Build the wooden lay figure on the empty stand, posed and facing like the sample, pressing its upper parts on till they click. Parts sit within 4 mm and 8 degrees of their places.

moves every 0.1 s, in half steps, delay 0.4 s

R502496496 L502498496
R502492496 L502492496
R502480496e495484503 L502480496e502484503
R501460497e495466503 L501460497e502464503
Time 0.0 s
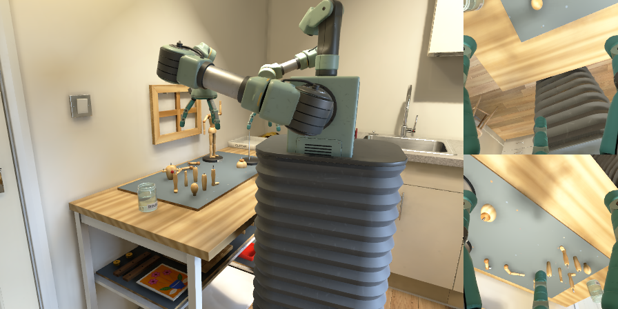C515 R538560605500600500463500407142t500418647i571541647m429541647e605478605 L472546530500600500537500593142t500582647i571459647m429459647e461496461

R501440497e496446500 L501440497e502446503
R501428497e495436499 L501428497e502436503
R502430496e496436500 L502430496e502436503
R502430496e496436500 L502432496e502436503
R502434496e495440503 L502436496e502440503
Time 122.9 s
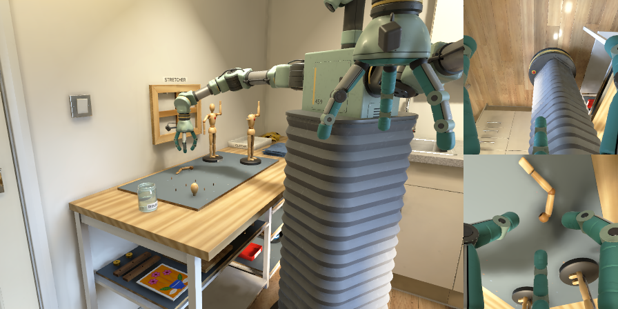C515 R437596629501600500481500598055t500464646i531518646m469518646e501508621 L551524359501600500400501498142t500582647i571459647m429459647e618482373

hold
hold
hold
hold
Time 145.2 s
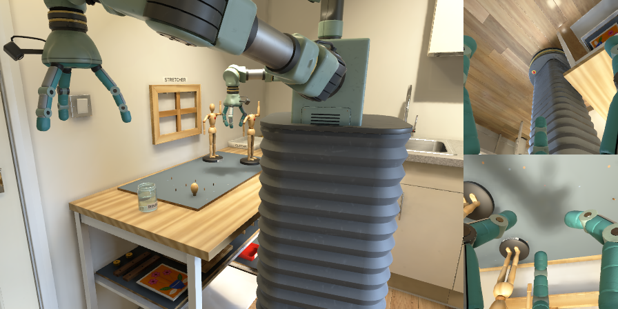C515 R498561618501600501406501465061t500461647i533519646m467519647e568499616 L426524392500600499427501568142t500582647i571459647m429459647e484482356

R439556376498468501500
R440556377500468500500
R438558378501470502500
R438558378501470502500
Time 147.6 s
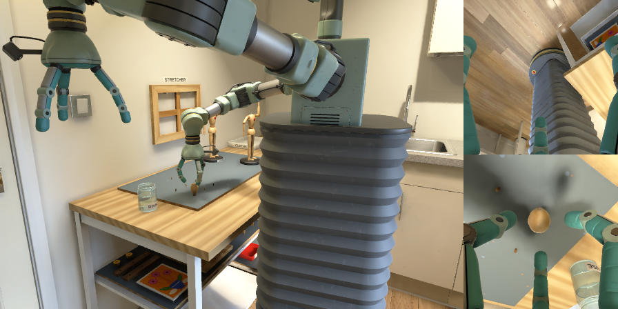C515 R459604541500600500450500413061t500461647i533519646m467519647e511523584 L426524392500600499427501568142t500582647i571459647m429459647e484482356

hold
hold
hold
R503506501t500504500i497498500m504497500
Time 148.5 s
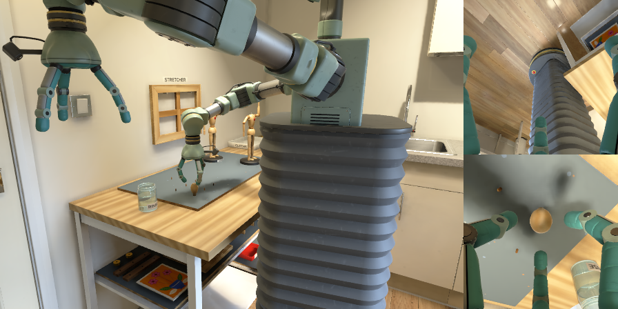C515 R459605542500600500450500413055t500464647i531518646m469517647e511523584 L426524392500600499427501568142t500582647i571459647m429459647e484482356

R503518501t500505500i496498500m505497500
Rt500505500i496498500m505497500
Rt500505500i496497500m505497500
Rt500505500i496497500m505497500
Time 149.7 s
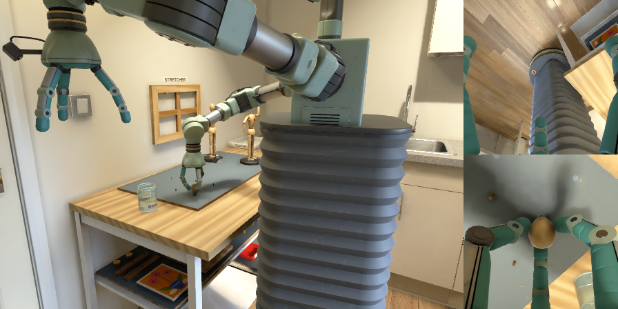C515 R459612542500600500450500413027t500479647i521512647m483510647e511528583 L426524392500600499427501568142t500582647i571459647m429459647e484482356

R540406570
R554414594500502500500e565434573
R563422612
R568428620
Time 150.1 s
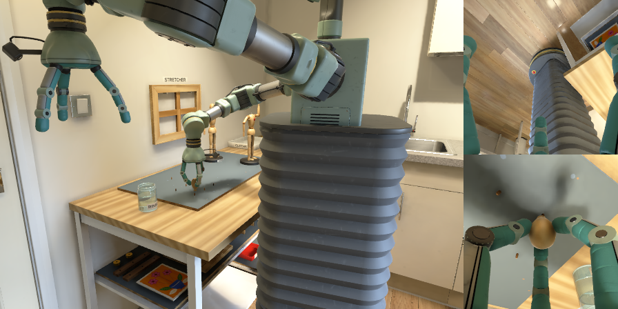C515 R460604544500600501450500413025t500480646i520511646m484509646e513523586 L426524392500600499427501568142t500582647i571459647m429459647e484482356

R569430622
R570432624
R569430622
R570432624
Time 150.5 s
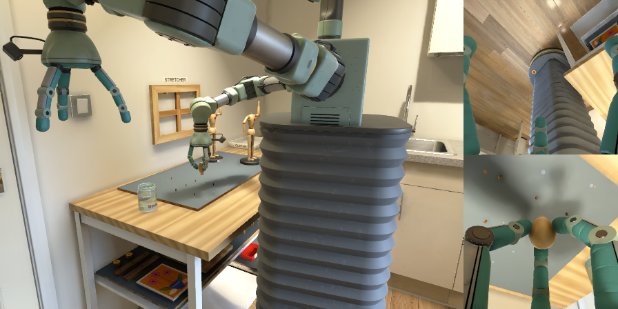C515 R468592559499600501449500414025t500480646i520511646m484509646e524513598 L426524392500600499427501568142t500582647i571459647m429459647e484482356

R569430622500502500500
R569430622
R569430622
R569432622
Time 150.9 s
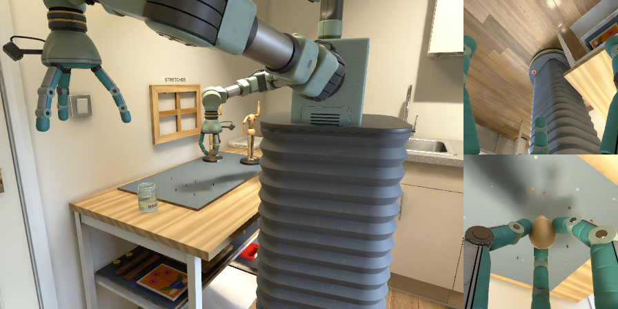C515 R478581578499600500449500414025t500480646i520511646m484509646e540506608 L426524392500600499427501568142t500582647i571459647m429459647e484482356

R569432622
R569432622
R569430622499502498500e570470507
R569430622
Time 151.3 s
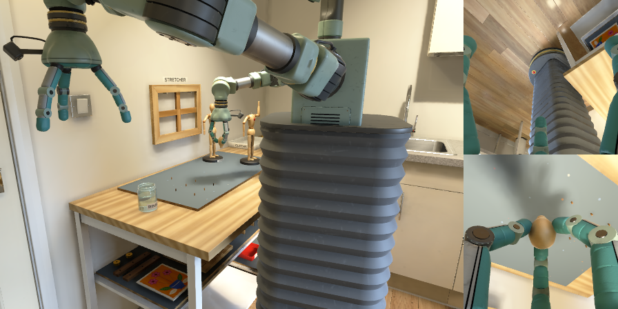C515 R487571597499600500448500414025t500480646i520511646m484509646e556501614 L426524392500600499427501568142t500582647i571459647m429459647e484482356

R569430622
R570430619
R570430619
R570432619
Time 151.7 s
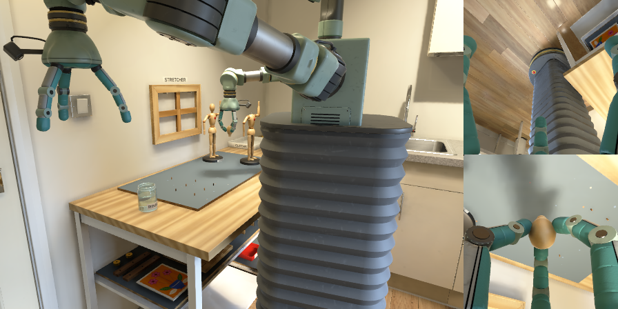C515 R497561616500600500448500415025t500480646i520511646m484509646e568496616 L426524392500600499427501568142t500582647i571459647m429459647e484483356

R568432620
R568430620502502499500
R568430620
R568432620
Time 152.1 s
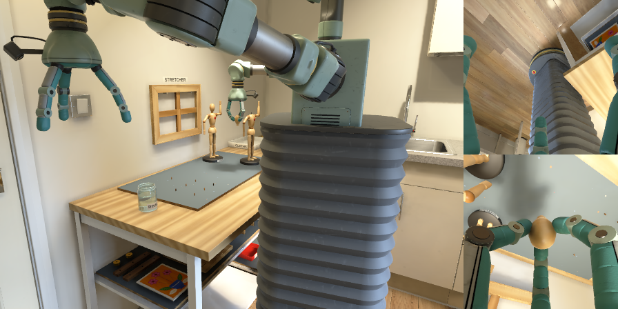C515 R507551635500600500448499415025t500480646i520511646m484509646e575494616 L426524392500600499427501568142t500582647i571459647m429459647e484483356

R568438618
R564452611
R550482582
R534512552
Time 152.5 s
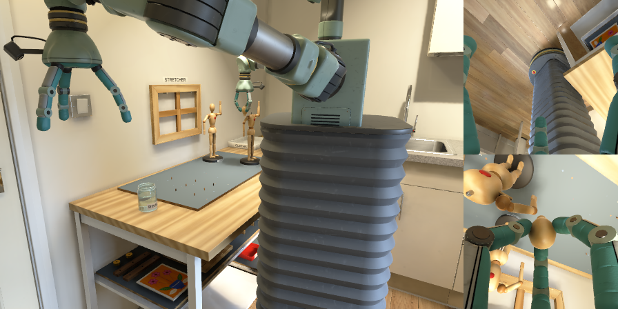C515 R515542651500600500447500415025t500480646i520511646m484509646e576492616 L426524392500600499427501568142t500582647i571459647m429459647e484483356

R517522525
hold
hold
R503498498501502502500
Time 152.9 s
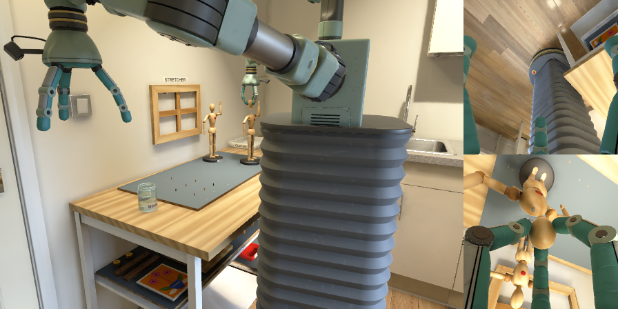C515 R524537669500600500447500415025t500480646i520511646m484509646e569487615 L426524392500600499427501568142t500582647i571459647m429459647e484483356

hold
hold
hold
hold
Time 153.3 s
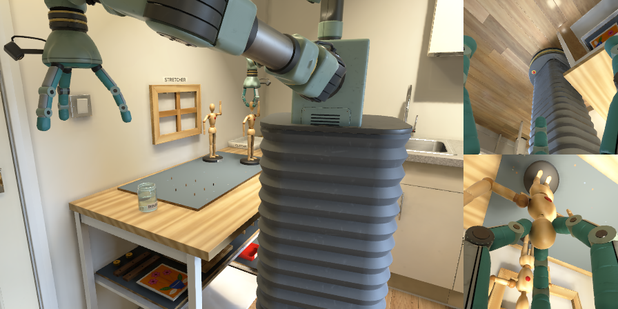C515 R525539670500600500447500415025t500480646i520511646m484509646e568489615 L426524392500600499427501568142t500582647i571459647m429459647e484483356

hold
R501498495
R502498492
hold
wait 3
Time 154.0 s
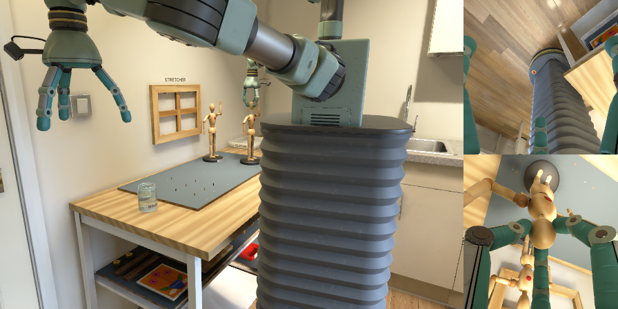C515 R525539670500600500446500416025t500480646i520511646m484509646e569489615 L426524392500600499427501568142t500582647i571459647m429459647e484483356

R499498498497498499500
R497500499496498500500
R497504499
R500510500496500500500
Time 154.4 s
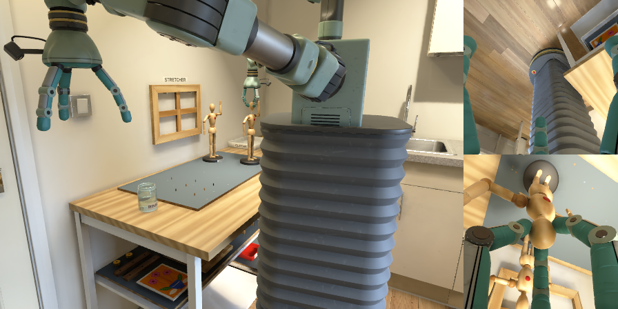C515 R525539670500600500446500416025t500480646i520511646m484509646e570489615 L426524392500600499427501568142t500582647i571459647m429459647e484483356

R502514499t501514493i479489489m518488489
R503516498
R502512496
hold
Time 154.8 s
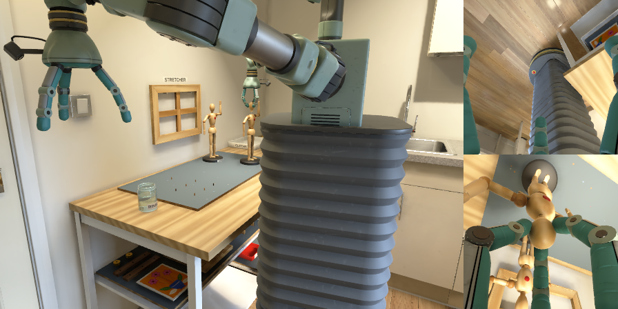C515 R524540670500600498447498415025t500480646i520511646m484509646e567489615 L426524392500600499427501568142t500582647i571459647m429459647e484483356

hold
hold
hold
Rt500507497i489494495m510494495
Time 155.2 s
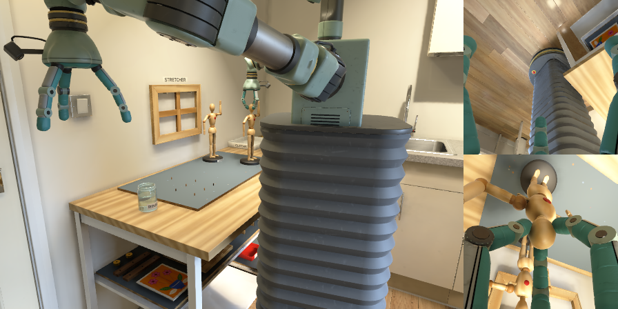C515 R524542670500600497447498415025t500480646i520512646m484509646e567490615 L426524392500600499427501568142t500582647i571459647m429459647e484483356

R502498496t500501500i499500500m501500500
Rt500499500i501501500m499501500
R502496496t500498500i502501500m498501500
R503480498t500496500i503501500m497501500
R503464498502500499500i502501500
R504448495504500500500m496502500
R505446492506500499500t500499500i499500500m497502500
R505458492t500499500m498502500
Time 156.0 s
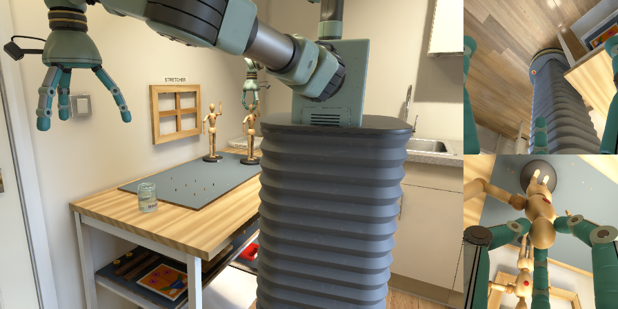C515 R524543670500600497447497415030t500478646i522513646m481510647e567490615 L426524392500600499427501568142t500582647i571459647m429459647e484483356

Rt500499500i499499500
Rt500499500
R502494496
hold
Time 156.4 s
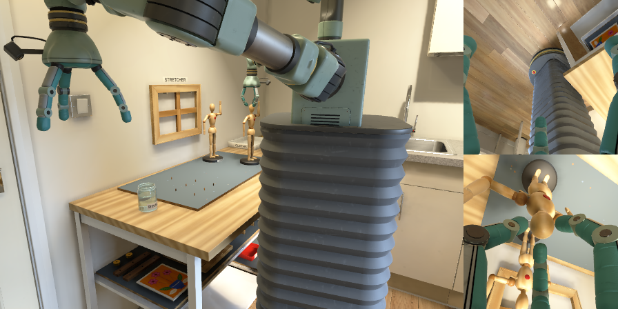C515 R524536670500600499447499415036t500475647i523514646m478512647e568487614 L426524392500600499427501568142t500582647i571459647m429459647e484483356

hold
Rt500504500i497498500m504498500
Rt500505500i496498500m505497500
Rt500505500i496498500m505497500
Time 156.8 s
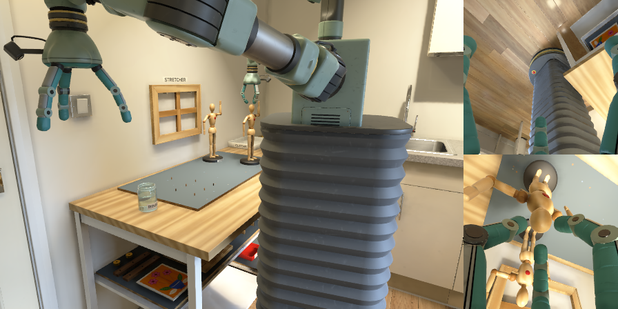C515 R525534669500600500447500415036t500474647i522513646m477513647e568486614 L426524392500600499427501568142t500582647i571459647m429459647e484483356

Rt500505500i496498500m505497499
Rt500505500i496498500m505497499
Rt500505500i496498500m505497500
Rt500505500i496497500m504498500
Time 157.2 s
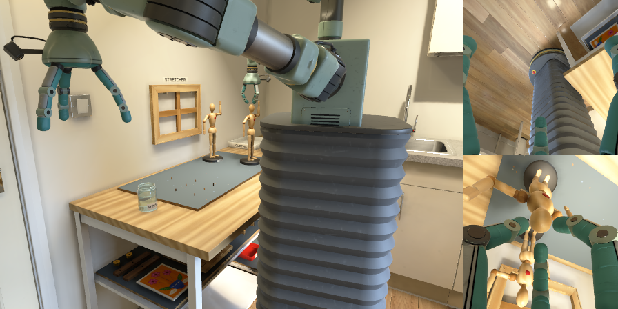C515 R525534669500600500447500415029t500478647i520511646m481511647e568486614 L426524392500600499427501568142t500582647i571459647m429459647e484483356

Rt500505500i496497500m504498500
Rt500505500i496497500m505497500
Rt500505500i495498500
Rt500505500i495498500m505497500
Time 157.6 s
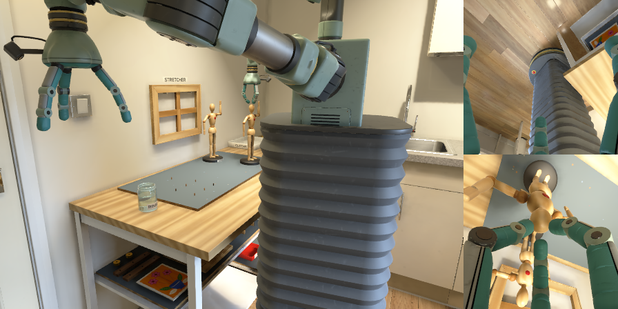C515 R525534669500600500447500415019t500483647i516509647m486508646e568486614 L426524392500600499427501568142t500582647i571459647m429459647e484483356

Rt500505500i495498500m505497500
Rt500505500i495497500m505497500
Ri495497500
Rt500504498i495497498m506497497
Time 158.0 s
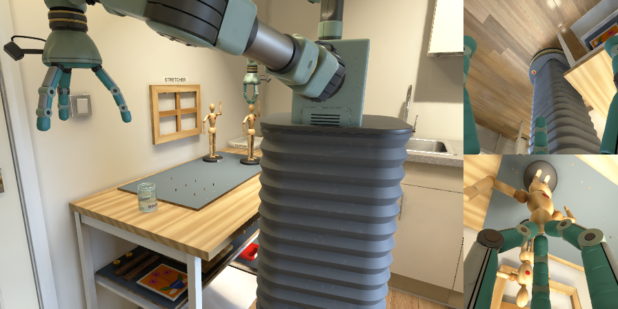C515 R525534669500600500447500415006t500490647i511506647m491505647e568486614 L426524392500600499427501568142t500582647i571459647m429459647e484483356

R502502496t500506497i494496496m508495496
R502506496m507496496
R502514496m507495496
R502518496i494496497
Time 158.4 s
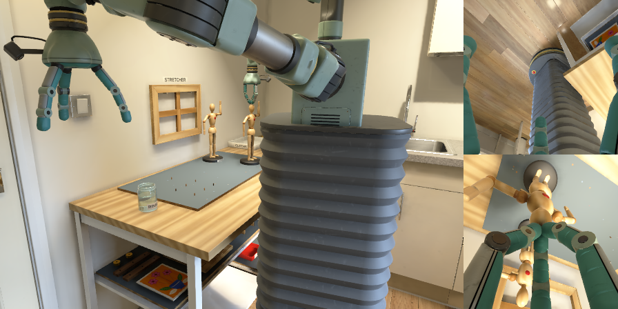C515 R525534669500600500447500415000t500493648i507505648m493504648e568486614 L426524392500600499427501568142t500582647i571459647m429459647e484483356

R503524498m507496496
R504530500
R505530501m506497497
R507526503t500508496i491496495m510496495
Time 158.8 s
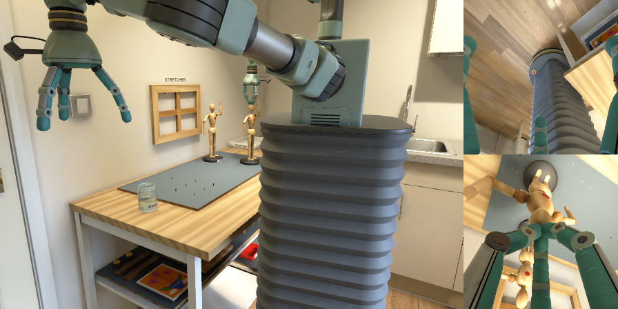C515 R524535669500600500447500415000t500493647i507504647m494503648e568487614 L426524392500600499427501568142t500582647i571459647m429459647e484483356

R507514503t500509496m510495495
R508498505
R507484503
R505472501
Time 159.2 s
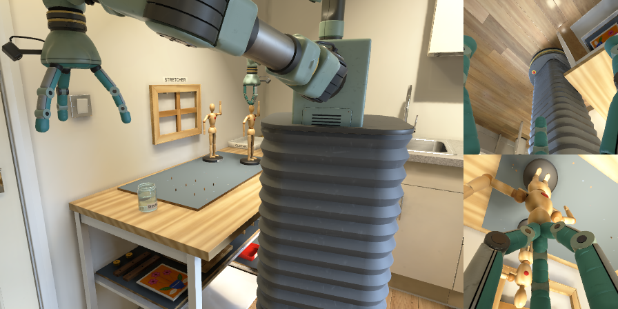C515 R524536669499600501447501415000t500492648i507503647m494502647e568488615 L426524391500600500427500568142t500582647i571459647m429459647e484483356

R504470500t500509496i491495495
R504474495t500510495i490494494m512493493
Ri488493493m513492492
Rt500511494i487492492m514491491
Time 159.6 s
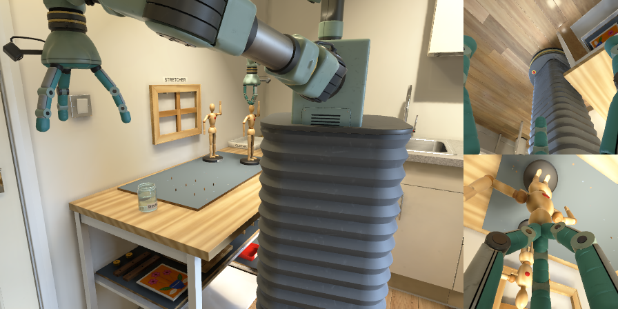C515 R524535670500600500447500415000t500493647i506504647m494504648e568487614 L426524393500600499427501568142t500582647i571459647m429459647e484483356

Rt500512493i486492491m515491490
Rt500513493i485491490m516490489
Rt500506497i493495496m508495495
Rt500504497i495497497m506496496
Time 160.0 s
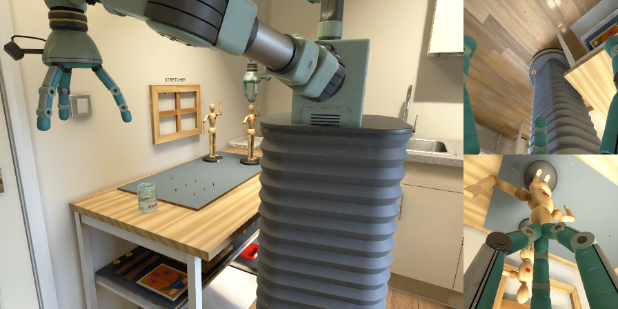C515 R525532669500600500447500415000t500494647i506504647m494504648e567485614 L426524392500600499426501568142t500582647i571459647m429459647e484483356

R503486493t500500498i498499498m503498497
R503468489t500485501i511507501m489507501
R499458471t500471500i526515500m473516500
R491456442t500470500i529517500m470518500
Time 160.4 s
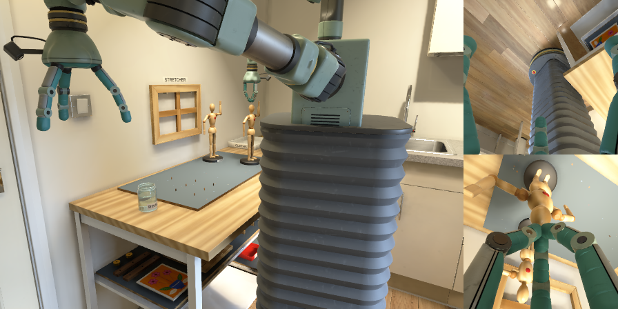C515 R525532670500600500447500415000t500493647i507504647m494504648e567485614 L426524392500600499427501568142t500582647i571459647m429459647e484483356

R485464413t500477499i522512499
R480474386m489506499
R479480368t500496499i504502499
R476486360t500499500e548508502
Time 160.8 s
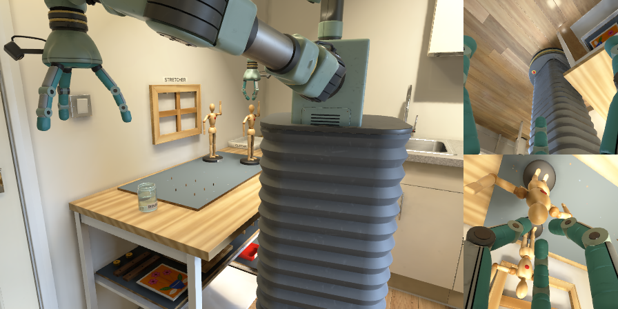C515 R524528666500600500447500415047t500468647i526516648m474516648e569483614 L426524392500600499427501568142t500582647i571459647m429459647e484483356

R477488365
R479490384
R486492411
R493494446
